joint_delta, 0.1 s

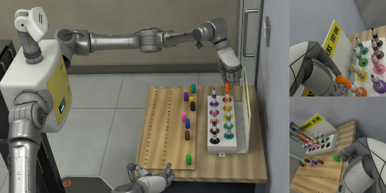R joints 11 72 -5 92 -51 68 -154, 521 -346 177, -27 91 -32, 93 16 -34, 104, tips 9 -10 133, 25 112 135, 6 113 135, -11 113 131. L joints 71 32 -32 73 73 -80 -13, 796 106 173, 2 -3 -100, -56 82 -4, 8, tips 16 -32 134, 17 -66 136, 7 -47 77, -10 -43 69. Torso joints 658. Base. Camera 708 -1314 1269, -14 77 -63, 99 10 -10

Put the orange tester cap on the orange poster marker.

Rt500500500i500500500m500500500r500500500 L492495495495495505495499m500500501r500500500
